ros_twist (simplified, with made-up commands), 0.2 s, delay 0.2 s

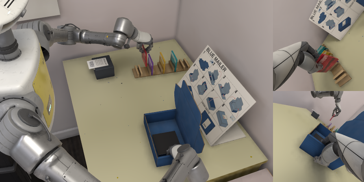R 590 -128 22, -2 24 -97, -8 97 24, 16, tips 16 35 134, 25 67 136, 6 67 135, -11 67 131. L 569 456 195, 5 33 -94, -100 1 -5, 3, tips 17 -40 134, 26 -59 135, 7 -58 135, -11 -46 60. Base. Camera 328 -710 1074, 12 70 -71, 99 -16 1

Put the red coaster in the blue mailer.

right_twist: {linear: {x: 0.000, y: 0.000, z: 0.000}, angular: {x: 0.00, y: 0.00, z: 0.00}}
right_gripper: {position: 0.015}
right_thumb: {thumb_x: 0.000, thumb_y: 0.000, thumb_z: 0.000}
right_index: {index_x: 0.000, index_y: 0.000, index_z: 0.000}
right_middle: {middle_x: 0.000, middle_y: 0.000, middle_z: 0.000}
right_ring: {ring_x: 0.000, ring_y: 0.000, ring_z: 0.000}
left_twist: {linear: {x: -0.026, y: -0.199, z: 0.001}, angular: {x: -0.06, y: -0.20, z: -0.68}}
left_gripper: {position: 0.000}
left_thumb: {thumb_x: 0.000, thumb_y: 0.000, thumb_z: 0.000}
left_index: {index_x: 0.000, index_y: 0.000, index_z: 0.000}
left_middle: {middle_x: 0.000, middle_y: 0.000, middle_z: 0.000}
left_ring: {ring_x: 0.000, ring_y: 0.000, ring_z: 0.000}
cmd_vel: {linear: {x: 0.000, y: 0.000}, angular: {z: 0.00}}
